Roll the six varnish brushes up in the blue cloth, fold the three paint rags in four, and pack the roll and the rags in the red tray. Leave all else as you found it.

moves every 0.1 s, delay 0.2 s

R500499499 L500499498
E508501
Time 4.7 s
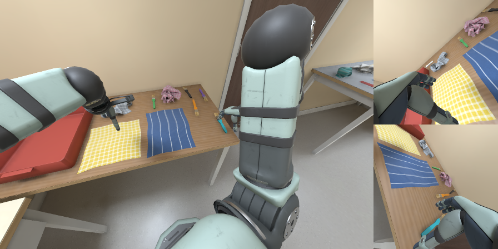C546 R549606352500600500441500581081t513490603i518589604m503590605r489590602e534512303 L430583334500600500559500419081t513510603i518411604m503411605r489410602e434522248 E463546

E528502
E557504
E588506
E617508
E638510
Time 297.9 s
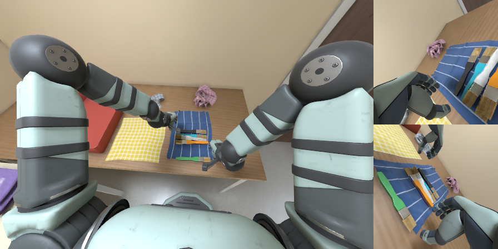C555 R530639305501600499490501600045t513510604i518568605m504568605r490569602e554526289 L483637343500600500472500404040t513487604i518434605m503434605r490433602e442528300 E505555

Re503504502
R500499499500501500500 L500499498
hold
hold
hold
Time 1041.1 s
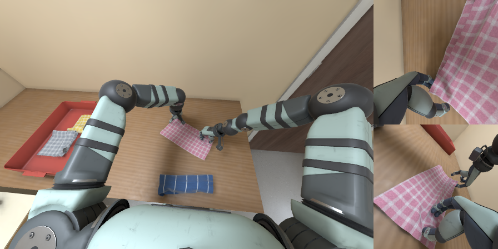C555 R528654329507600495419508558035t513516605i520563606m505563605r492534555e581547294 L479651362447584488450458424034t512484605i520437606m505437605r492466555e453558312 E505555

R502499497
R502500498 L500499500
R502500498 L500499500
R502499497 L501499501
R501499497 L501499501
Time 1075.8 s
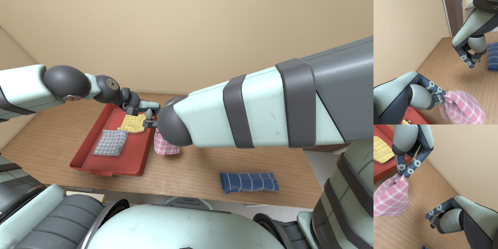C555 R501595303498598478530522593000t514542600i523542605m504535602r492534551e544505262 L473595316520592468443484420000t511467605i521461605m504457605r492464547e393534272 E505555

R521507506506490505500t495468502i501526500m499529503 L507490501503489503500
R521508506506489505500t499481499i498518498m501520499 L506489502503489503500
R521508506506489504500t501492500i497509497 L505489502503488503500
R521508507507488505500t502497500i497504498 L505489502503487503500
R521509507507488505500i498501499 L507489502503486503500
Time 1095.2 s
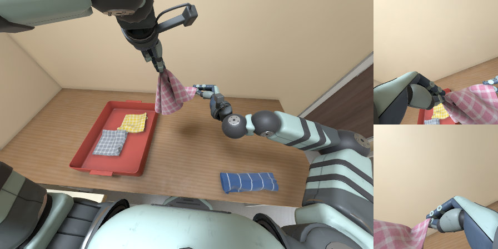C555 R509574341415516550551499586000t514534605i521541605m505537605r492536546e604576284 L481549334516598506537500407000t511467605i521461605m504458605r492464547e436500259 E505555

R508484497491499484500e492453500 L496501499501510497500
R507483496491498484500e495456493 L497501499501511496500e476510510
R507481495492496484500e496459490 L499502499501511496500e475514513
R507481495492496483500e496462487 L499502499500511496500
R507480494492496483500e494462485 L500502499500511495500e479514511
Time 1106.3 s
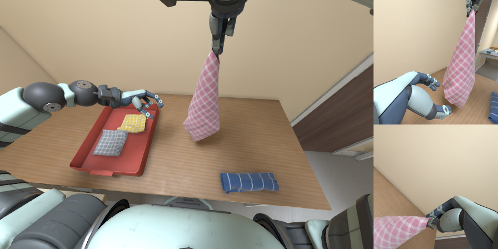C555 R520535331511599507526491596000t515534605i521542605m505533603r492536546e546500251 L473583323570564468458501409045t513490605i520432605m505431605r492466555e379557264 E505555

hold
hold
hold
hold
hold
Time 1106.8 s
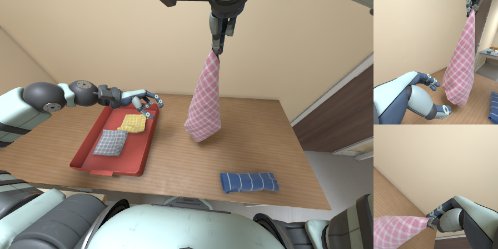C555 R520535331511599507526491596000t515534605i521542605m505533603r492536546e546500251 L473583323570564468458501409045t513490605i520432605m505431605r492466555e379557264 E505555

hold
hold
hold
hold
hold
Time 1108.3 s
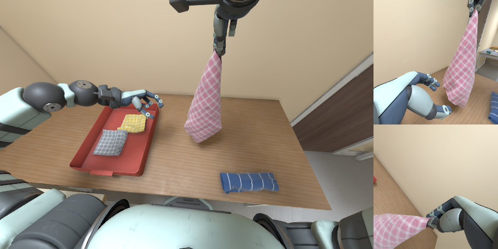C555 R521535330511599508507491599000t515534605i521542605m505533603r492536546e554499249 L473583323570564468458501409045t513490605i520432605m505431605r492466555e379557264 E505555

R504500495500486500500e524504503
R505500495500485499500e525506508
R505500494500484498500e525508509
R504500494501484499500e525509508
R504500494500484499500e523509506
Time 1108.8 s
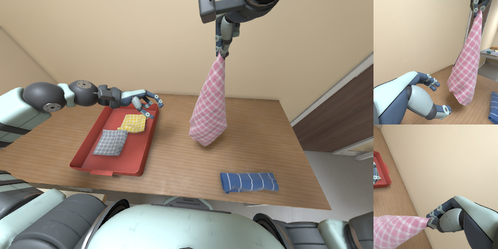C555 R523535328510599512479490597000t515534605i521541605m505533603r492536546e568501250 L473583323570564468458501409045t513490605i520432605m505431605r492466555e379557264 E505555

R504499494500483499500e521509507
R504500494500483499500e521510508
R504500494501483499500e519510507
R504500495501482499500
R504500494500482499500
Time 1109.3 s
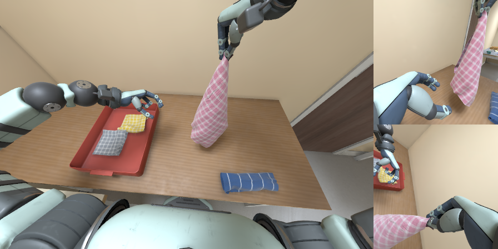C555 R524536325508598516449490586000t515534605i521541605m505533603r492536546e581506253 L473583323570564468458501409045t513490605i520432605m505431605r492466555e379557264 E505555

R504500494500482499500
R503500494501482499500
R503500494501482499500
R503500494501482499500
R503501494501482500500
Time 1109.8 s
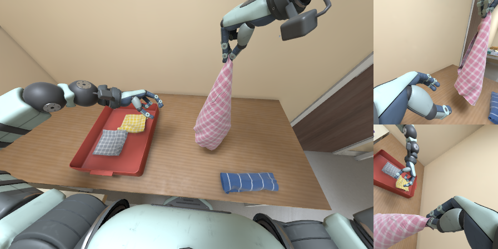C555 R525536323504598519423491563000t515534605i521541605m505534603r492536546e589510254 L472583323570564468458501409045t513490605i520432605m505431605r492466555e379557264 E505555

R503500494501482500500
R503500494502483500500
R503500495502483500500
R503500495501483500500
R503500495501483500500
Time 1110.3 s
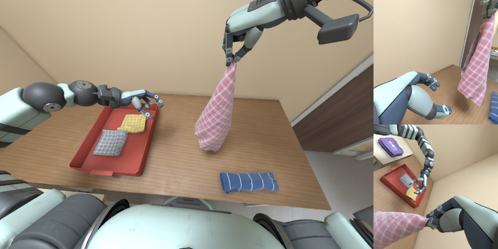C555 R526536320498598522406490533000t515534605i521541605m505534603r492536546e594514255 L472583323570564468458501409045t513490605i520432605m505431605r492466555e379557264 E505555

R503501494501483500500
R502500495501484500500
R502500495501485500500
R502500495501485500500
R502500495501485500500
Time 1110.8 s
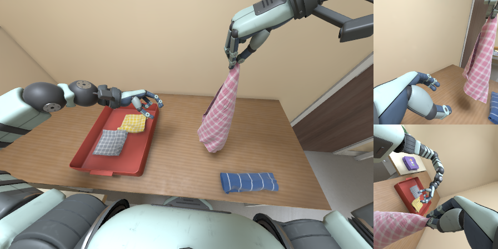C555 R527537318491597522401490502000t515534605i521541605m505534603r492536546e595516257 L472583323570564468458501409045t513490605i520432605m505431605r492466555e379557264 E505555

R501500495501486500500
R501500496501486500500
R501501496501486500500
R501500496501487500500
R502500496501488500500
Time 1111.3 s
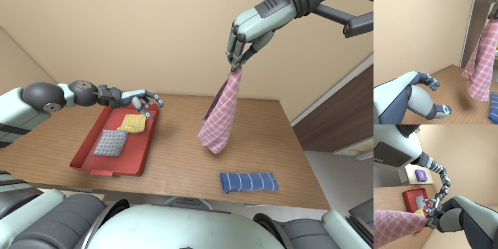C555 R527537316485597521404490474000t515534605i521541605m505534603r492536546e594516259 L472583323570564468458501409045t513490605i520432605m505431605r492466555e379557264 E505555

R501500496501490500500
R501500497501494500500
hold
hold
hold
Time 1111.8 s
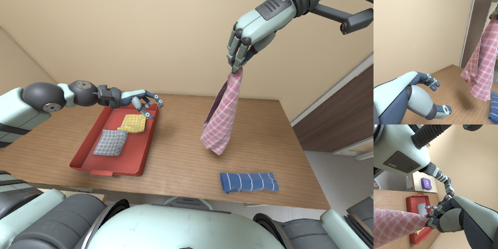C555 R527537315481596519410491458000t515534605i521541605m505534603r492536546e592516261 L472583322570564468458501409045t513490605i520432605m505431605r492466555e379557264 E505555

hold
hold
hold
hold
hold
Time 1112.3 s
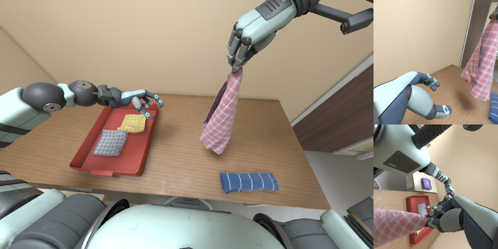C555 R527537315481596519410491458000t515534605i521541605m505533603r492536546e592516261 L472583323570564468458501409045t513490605i520432605m505431605r492466555e379557264 E505555

hold
hold
hold
hold
hold
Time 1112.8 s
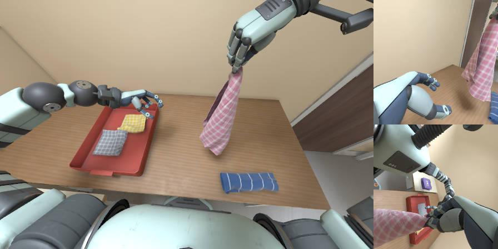C555 R527537315481596519410491458000t515534605i521541605m504533603r492536546e592516261 L472583323570564468458501409045t513490605i520432605m505431605r492466555e379557264 E505555

hold
hold
hold
hold
hold
hold
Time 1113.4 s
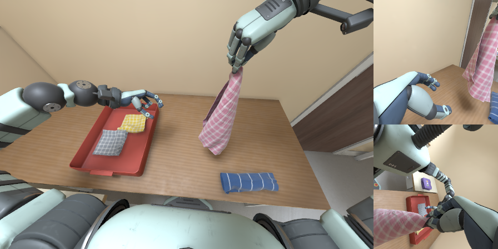C555 R527537315481596519410491458000t515534605i521541605m504533602r492536546e592516261 L472583323570564468458501409045t513490605i520432605m505431605r492466555e379557264 E505555

hold
hold
hold
hold
hold
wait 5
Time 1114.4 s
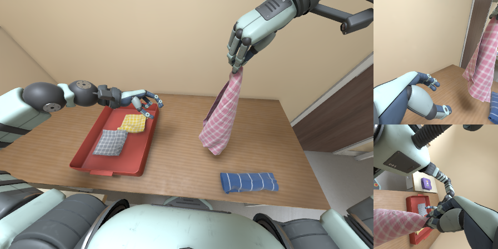C555 R527537315481596519410491458000t515534605i521541605m504533602r492536546e592516261 L472583323570564468458501409045t513490605i520432605m505431605r492466555e379557264 E505555

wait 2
R501500499501504501500
R501500499503507503500
R501499499504509505500e515511500
R502499500504510505500
R502500501504511505500
R501500500504512506500
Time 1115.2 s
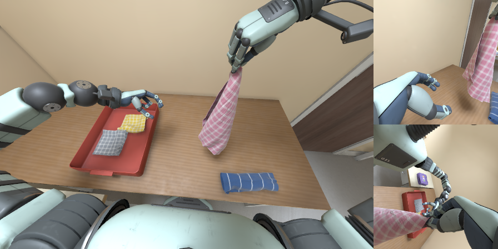C555 R527537316479594526406488467000t515534605i521541605m504533602r492536546e596518260 L472583323570564468458501409045t513490605i520432605m505431605r492466555e379557264 E505555

R501500500504512506500
R501500500504512506500
R500500500505512507500
R500500500505513507500
R501500501504513506500
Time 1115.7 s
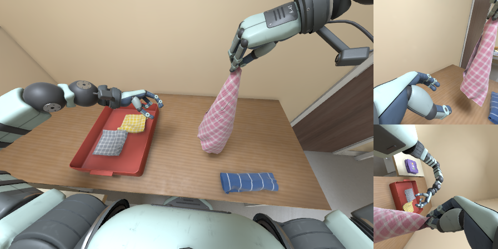C555 R528537317476589538403479488000t515534605i521541605m504532602r492536546e605525257 L472583323570564468458501409045t513490605i520432605m505431605r492466555e379557264 E505555

R501499500504512506500
R500500500505512506500
R500500500505512505500
R500500500504511505500
R500500500503510505500
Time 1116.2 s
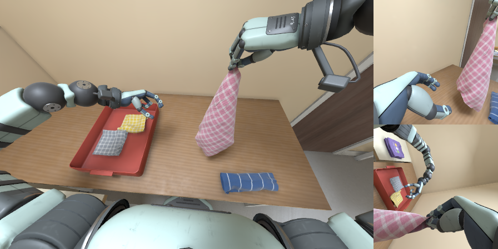C555 R528538319477583551406468509000t515534605i521541605m504532602r492536546e611530252 L472583323570564468458501409045t513490605i520432605m505431605r492466555e379557264 E505555

R500500500503509505500
R500500500503508504500
R501499500502505502500
R501499499
hold
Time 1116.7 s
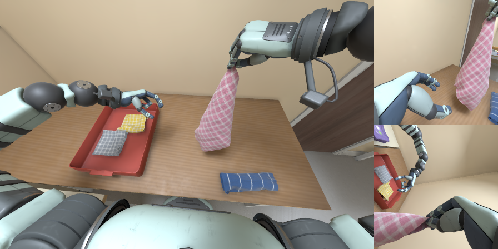C555 R528538320480578560411460522000t515534605i521542605m504532602r492536546e613531249 L472583323570564468458501409045t513490605i520432605m505431605r492466555e379557264 E505555

hold
hold
hold
hold
hold
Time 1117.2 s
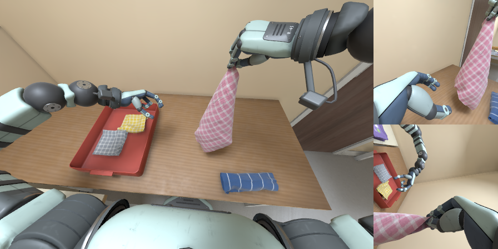C555 R528538320480578560411460523000t515534605i521542605m504532602r492536546e613531249 L472583323570564468458501409045t513490605i520432605m505431605r492466555e379557264 E505555

hold
hold
hold
hold
hold
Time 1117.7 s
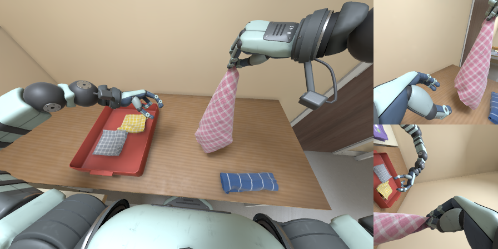C555 R528538320480578560411460523000t515534605i521542605m504532602r492536546e613531249 L472583323570564468458501409045t513490605i520432605m505431605r492466555e379557264 E505555

hold
hold
hold
hold
hold
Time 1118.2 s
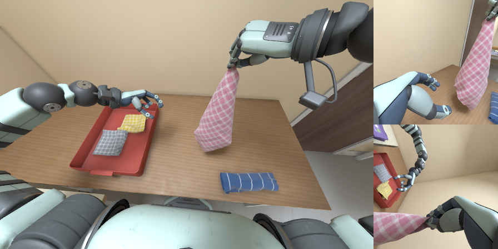C555 R528538320480578560411460523000t515534605i521542605m504532602r492536546e613531249 L472583323570564468458501409045t513490605i520432605m505431605r492466555e379557264 E505555

hold
hold
hold
R500499499500499500500 L503504501499498499500
R500499499499497499500 L506508504499495497500
R501500499498495498500 L507510505499494496500
